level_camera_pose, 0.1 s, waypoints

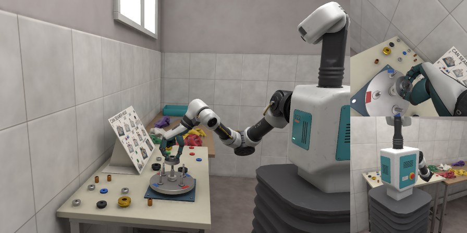R -4 380 1051, 0 100 1, -100 0 -1, 28, tips 15 25 124, 24 68 125, 6 68 125, -10 42 56, -22 42 51. Base. Camera 1379, 0 20 98, 100 -2 0
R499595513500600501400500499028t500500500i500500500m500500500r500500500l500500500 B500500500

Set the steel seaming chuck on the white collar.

R499599512500600500400500501014t502521494i498489497m500490497l501499500
